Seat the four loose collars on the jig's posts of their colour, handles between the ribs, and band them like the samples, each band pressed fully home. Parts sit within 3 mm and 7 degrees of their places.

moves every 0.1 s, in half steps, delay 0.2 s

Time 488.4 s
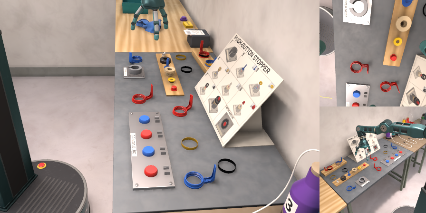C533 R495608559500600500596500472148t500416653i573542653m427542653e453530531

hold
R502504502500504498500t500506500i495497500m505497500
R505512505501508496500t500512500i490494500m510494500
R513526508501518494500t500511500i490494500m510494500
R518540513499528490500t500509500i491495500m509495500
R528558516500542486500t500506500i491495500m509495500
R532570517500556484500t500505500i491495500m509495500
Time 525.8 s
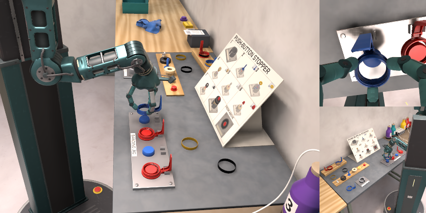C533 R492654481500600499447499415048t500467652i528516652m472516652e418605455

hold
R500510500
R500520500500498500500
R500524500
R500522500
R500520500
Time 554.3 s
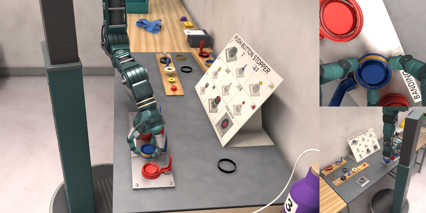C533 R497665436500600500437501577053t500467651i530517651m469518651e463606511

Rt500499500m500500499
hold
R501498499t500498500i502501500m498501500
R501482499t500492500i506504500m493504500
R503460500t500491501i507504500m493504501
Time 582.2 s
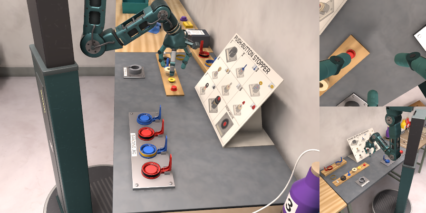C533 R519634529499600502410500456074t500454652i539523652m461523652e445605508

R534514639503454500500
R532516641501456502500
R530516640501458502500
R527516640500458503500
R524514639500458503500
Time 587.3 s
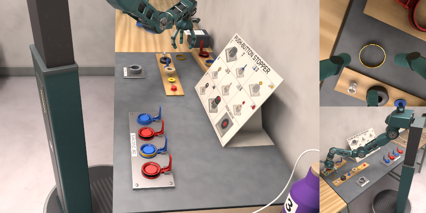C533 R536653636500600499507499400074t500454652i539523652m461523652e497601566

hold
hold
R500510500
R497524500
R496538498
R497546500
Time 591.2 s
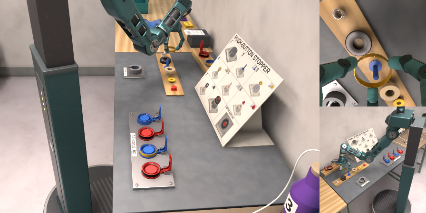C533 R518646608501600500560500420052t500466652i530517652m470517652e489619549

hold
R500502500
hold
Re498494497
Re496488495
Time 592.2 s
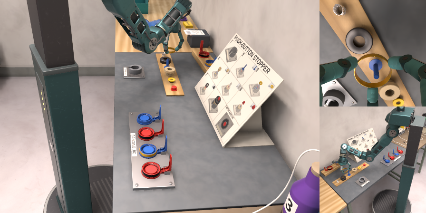C533 R517647607500600500561499421052t500466652i530517652m470517652e488616548

Re493470490
Re493466490
R500502500e493464490
Re494462492
Re494462492
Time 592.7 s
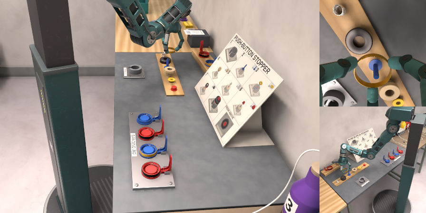C533 R517647607500600499561499421052t500466652i530517652m470517652e487608546

R500500500e495462494
Re495462494
Re496462495
Re498460497
Re498458497
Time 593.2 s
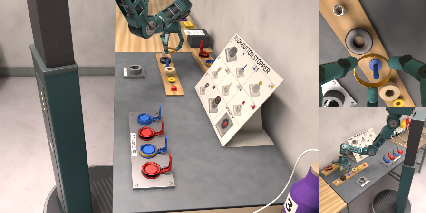C533 R517647607500600500561499421052t500466652i530517652m470517652e485598544

Re499456498
Re499456498
R500498500e500458500
Re501464502
Re501470502
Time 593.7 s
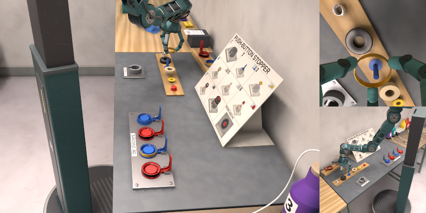C533 R517647607500600499561499421052t500466652i530517652m470517652e485587544

Re501474502
Re501480502
R500498500
Re500490500
hold
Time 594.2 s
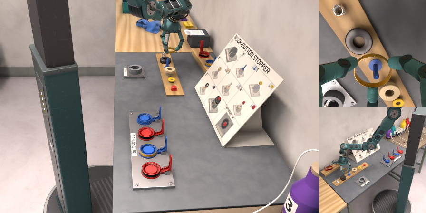C533 R517647607500600500561499421052t500466652i530517652m470517652e485580544

hold
hold
hold
R500496490
R499494478501504502500
R495490456500510503500
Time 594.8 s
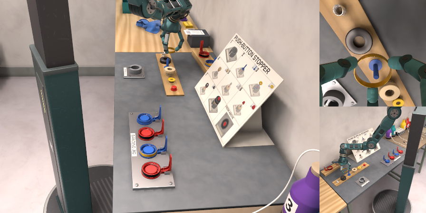C533 R517647607500600500561499421052t500466652i530517652m470517652e485578544

R491486434498514504500
R489482408498518504500
R485480389500522503500
R480482376500528503500
R478486370500530503500
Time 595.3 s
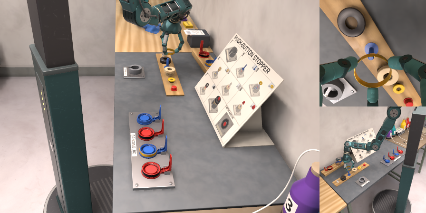C533 R516644594498600499554501416052t500466652i530517652m470517652e479584533

R475490366500532500500i473485487m527486487
R475490366500532500500i473485487m527486487
R472492366497534502500i473485487m527486487
R472494369495534504500i473485487m527486487
R470496370495536504500i473485487m527486487
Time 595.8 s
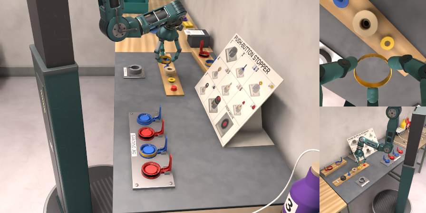C533 R510640561497600502530503405052t500466652i530517652m470517652e459591512

R469498371494538502500i473485487m527486487
R467502372492538503500i473485487m527486487
R467504372489538506500i473485487m527486487
R467506372488540507500i473485487m527486487
R468510374484542509500i473485487m527486487
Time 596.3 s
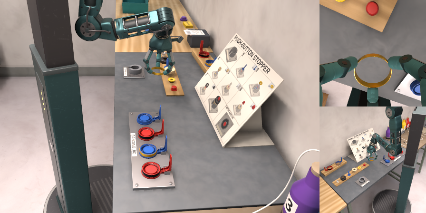C533 R502639528495600501497500400052t500466652i530517652m470517652e439589510

R475520376483542510500i473485487m527486487
R482528379481540512500i473485487m527486487
R493530393484532512500i473485487m527486487
R497530412486524511500i473485487m527486487
R502538439490516507500i473485487m527486487
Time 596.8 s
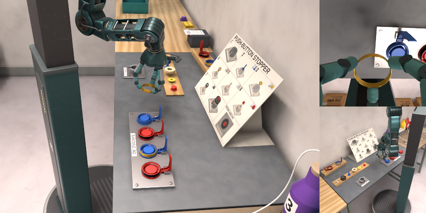C533 R494643496486599493462488408052t500466652i530517652m470517652e441589520

R501546462492510503500i473485487m527486487
R500546483496506501500i473485487m527486487
R501540494i473485487m527486487
R500526500i473485487m527486487
Ri473485487m527486487
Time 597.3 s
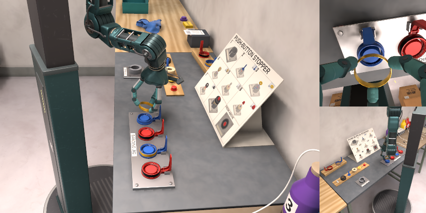C533 R494653482479597489451479415052t500466652i530517652m470517652e448590517

Ri473485487m527486487
Ri473485487m527486487
R500502500i473485487m527486488
R500510503i473485487m527486488
R500518503i473485487m527486487
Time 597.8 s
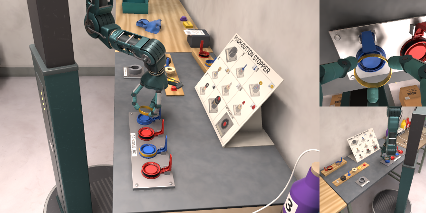C533 R494656482479597488451479416052t500466652i530517652m470517652e448590517

R498520501i473485487m527486487
R499518498i473485487m527486487
R498512497i473485487m527486487
R496508498i473485487m527486488
R495506496i473485487m527486488
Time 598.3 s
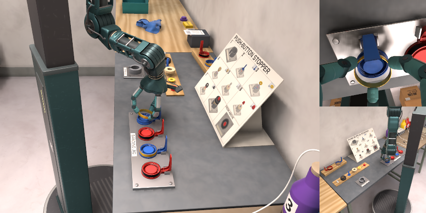C533 R494660482479597488451479416052t500466652i530517652m470517652e448590517

R493506498502500499500i473485487m527486487
R492506496507500490500i473485487m527486487
R493506498512500479500i473485487m527487487
R495508496514500472500i473485487m527487488
R496508498512500473500i473485487m527487488
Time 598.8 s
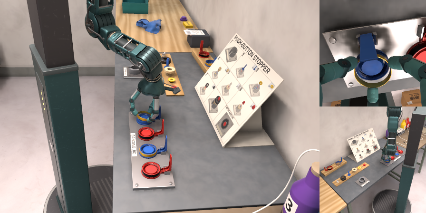C533 R492662481484598492450484415052t500466652i530517652m470517652e448590518

R497508500510500483500i473485487m527487487
R500506500504500492500i473485487m527487487
Ri473485487m527487487
R501502502i473485487m527487488
Ri473485487m527487488
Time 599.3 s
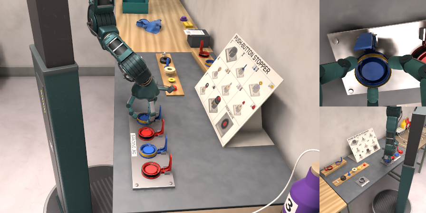C533 R492664481500600499448500414052t500466652i530517652m470517652e449590521

Ri473485487m527487488
Ri473485487m527487488
Rt500525490i468483483m532484484
R500508500t500536481i456476469m544477470
R500514500t500538480i455475467m545476468
R499520498m545476468
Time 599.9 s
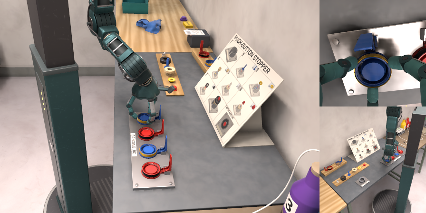C533 R492664481500600499448500414052t500466652i530517652m470517652e449590521

R499524498i455475468m545476468
R500526500
R500528500501500502500
hold
R500524500
